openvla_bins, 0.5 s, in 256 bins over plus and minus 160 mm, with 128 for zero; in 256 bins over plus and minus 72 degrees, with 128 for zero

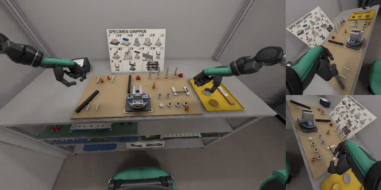R 285 -31 468, -16 74 66, -65 -58 49, 14, tips 17 25 106, 18 64 108, 6 44 74, -10 40 66, -22 40 59. L -281 -50 421, 23 77 60, -61 59 -53, 6, tips 18 -32 106, 18 -62 108, 6 -44 74, -10 -40 66, -22 -39 59. Base. Head -3 40. Camera 456, 1 -67 -74

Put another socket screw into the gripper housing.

94 148 141 135 138 128 22 128 128 128 128 127 128 128 128 128 128 128 128 129 128 128 111 124 122 126 135 131 16 128 128 128 128 128 128 128 128 128 128 128 128 128 128 128 128 128 128 128 128
